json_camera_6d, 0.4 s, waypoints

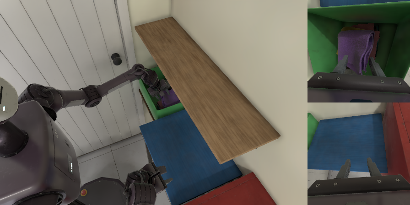R 54 312 854, 57 13 81, 49 74 -47, 46. L 63 -43 1244, 39 44 81, -84 52 12, 58. Base. Camera 1800, -5 -61 -79
{"right": {"position": [0.054, 0.312, 0.854], "rotation": [0.658, -0.664, -0.357, 0.490, 0.736, -0.467], "gripper": 0.046}, "left": {"position": [0.063, -0.043, 1.244], "rotation": [0.370, 0.730, -0.575, -0.843, 0.523, 0.122], "gripper": 0.058}, "base": [0.000, 0.000, 0.000]}

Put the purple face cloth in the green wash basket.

{"right": {"position": [0.054, 0.312, 0.854], "rotation": [0.658, -0.663, -0.357, 0.490, 0.737, -0.466], "gripper": 0.046}, "left": {"position": [0.060, -0.041, 1.243], "rotation": [0.370, 0.729, -0.575, -0.845, 0.522, 0.118], "gripper": 0.058}, "base": [0.000, 0.000, 0.000]}
